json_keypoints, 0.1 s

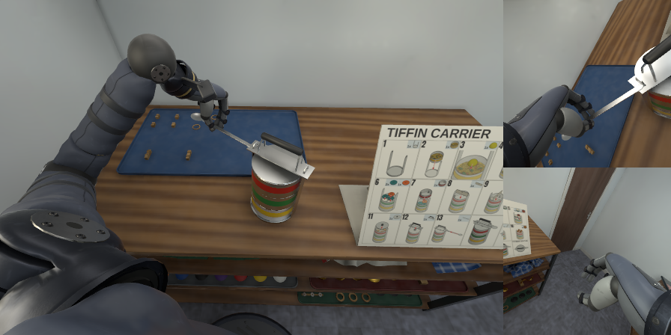R 208 -549 324, 35 -1 -94, 80 -52 30, 26, tips 15 26 124, 24 67 125, 6 67 125, -10 40 66, -21 39 59. L 462 341 199, 2 4 -100, -99 13 -2, 4, tips 12 -36 125, 24 -56 125, 7 -56 126, -10 -43 56, -22 -42 51. Head 30 49. Camera 118 40 542, 57 33 -75, 50 -87 0
{"right": {"points": [166.4, -547.1, 436.1, 189.8, -536.8, 316.6, 226.5, -560.9, 330.6], "thumb": [15.1, 25.8, 124.0], "index": [24.0, 66.7, 125.4], "middle": [6.0, 67.1, 125.0], "ring": [-10.1, 40.2, 66.1], "little": [-21.2, 38.9, 59.2]}, "left": {"points": [458.7, 336.3, 318.6, 449.4, 342.8, 198.5, 473.6, 339.6, 198.9], "thumb": [12.5, -36.3, 124.6], "index": [23.7, -55.7, 125.1], "middle": [6.7, -55.9, 125.6], "ring": [-10.4, -42.9, 56.1], "little": [-22.0, -41.6, 51.3]}, "head": [0.521, 0.848]}

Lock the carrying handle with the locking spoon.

{"right": {"points": [165.9, -548.4, 435.6, 189.4, -537.9, 316.1, 226.1, -561.9, 330.1], "thumb": [15.0, 25.4, 123.8], "index": [24.4, 66.2, 125.3], "middle": [6.1, 66.8, 125.8], "ring": [-10.1, 40.3, 66.0], "little": [-21.2, 39.2, 59.0]}, "left": {"points": [457.0, 320.0, 319.6, 450.1, 326.0, 199.5, 469.9, 323.3, 199.9], "thumb": [16.5, -46.4, 121.6], "index": [22.9, -52.1, 123.9], "middle": [5.8, -51.1, 123.8], "ring": [-10.8, -42.5, 55.6], "little": [-21.4, -41.1, 51.7]}}
